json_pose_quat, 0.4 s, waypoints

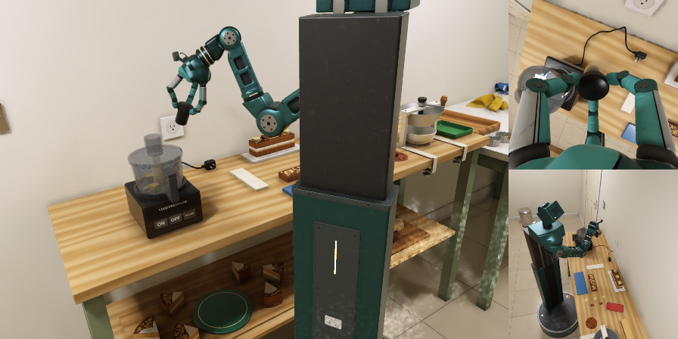R -16 537 303, -7 41 -91, 76 -57 -31, 44, tips 0 -31 151, 26 15 151, -26 15 152. Base. Camera -975 -238 619, 79 45 -41, 47 -88 -5
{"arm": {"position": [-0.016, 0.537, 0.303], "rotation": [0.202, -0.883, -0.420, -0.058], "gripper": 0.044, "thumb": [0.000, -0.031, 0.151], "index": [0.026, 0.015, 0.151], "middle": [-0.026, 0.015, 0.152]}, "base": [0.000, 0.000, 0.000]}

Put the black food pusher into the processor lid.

{"arm": {"position": [-0.165, 0.531, 0.366], "rotation": [0.053, -0.860, -0.507, -0.007], "gripper": 0.029, "thumb": [0.000, -0.012, 0.144], "index": [0.002, 0.001, 0.139], "middle": [-0.002, 0.001, 0.139]}}
